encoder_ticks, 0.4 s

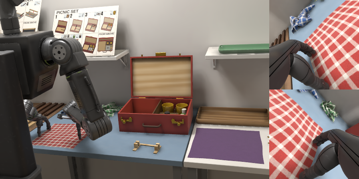R joints -6 21 -46 113 -20 -70 55, 352 -70 816, 1 0 -100, 100 -1 1, 75, tips 12 -4 104, 20 83 105, 5 83 105, -8 34 56, -18 33 50. L joints 28 52 -87 118 -8 -65 91, 350 169 816, 1 0 -100, -100 1 -1, 75, tips 12 5 104, 20 -83 106, 5 -83 105, -8 -34 56, -18 -33 50. Torso joints 840. Base. Camera -907 -795 1468, 91 31 -29, 29 -95 -8
1982,2290,1520,3329,1823,1256,2674,75,12,-4,104,20,83,105,5,83,105,-8,34,56,-18,33,50,2363,2644,1061,3391,1957,1307,3080,75,12,5,104,20,-83,106,5,-83,105,-8,-34,56,-18,-33,50,840,0,0,2048

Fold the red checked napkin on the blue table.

1981,2287,1519,3313,1819,1268,2679,75,12,-4,104,20,83,105,5,84,105,-8,34,56,-17,33,50,2360,2636,1061,3374,1958,1317,3081,75,12,5,105,20,-82,106,5,-83,105,-8,-34,55,-17,-33,51,840,0,0,2048
